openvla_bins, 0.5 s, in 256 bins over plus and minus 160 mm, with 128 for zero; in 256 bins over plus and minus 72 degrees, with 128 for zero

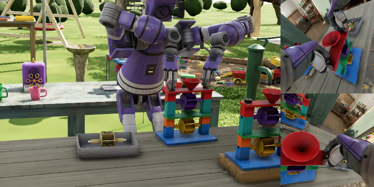R 140 -32 1773, -3 97 25, -10 25 -96, 31, tips 14 24 124, 24 69 125, 6 72 126, -10 40 60. L 307 -41 1834, -4 97 25, 39 -22 89, 32, tips 17 -26 124, 24 -72 125, 6 -73 125, -10 -40 63. Base. Camera 665, 4 -97 -25

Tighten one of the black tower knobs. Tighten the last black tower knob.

128 128 128 130 65 112 71 128 133 128 128 124 128 128 123 128 128 128 131 128 128 128 131 63 111 74 127 124 128 128 132 128 128 132 128 128 128 129 128 128 128
